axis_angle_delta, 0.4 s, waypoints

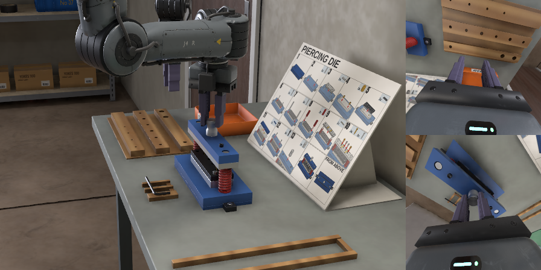R 337 8 156, 0 -1 -100, 78 -62 0, 23. L 323 312 154, 0 0 -100, 0 100 0, 41. Base. Camera -65 -1207 605, 28 89 -35, 96 -29 1

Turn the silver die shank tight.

right position: 0.0 0.1 0.0; rotation: 0.00 0.00 -1.00 48.0; gripper: 0.0
left position: 0.0 0.0 0.0
base: 0.0 0.0 0.0
